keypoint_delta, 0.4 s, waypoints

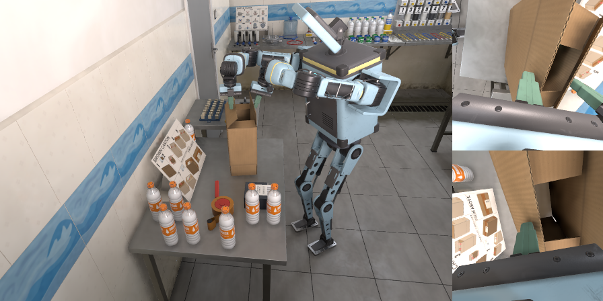R -19 681 1427, -1 100 -1, 100 1 4, 0. L 112 680 1420, -33 94 -2, -94 -34 -4, 0. Base. Camera 1044, -4 56 83, 100 7 0

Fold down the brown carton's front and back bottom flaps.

R510540500501500500501499500 L499500500496498499505501499 B500500500
